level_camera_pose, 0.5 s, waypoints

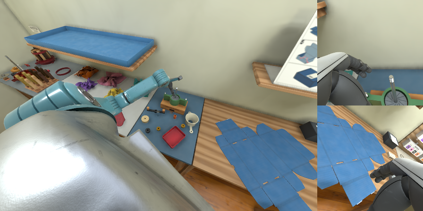R 531 544 -125, 0 100 0, 73 0 68, 96, tips 15 -12 123, 21 106 124, 4 106 125. L 86 478 550, 41 91 8, 19 0 -98, 96, tips 15 9 124, 24 -103 125, 7 -102 125. Base. Head 47 50. Camera 699, 0 77 64, 100 0 0
R633636219500600500573500568096t500500500i500500500m500500500 L521620387541591508519500402096t500500500i500500500m500500500 B500500500 E500500

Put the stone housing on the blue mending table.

L530635393542591500500500400096t500499500m500501500 E499500
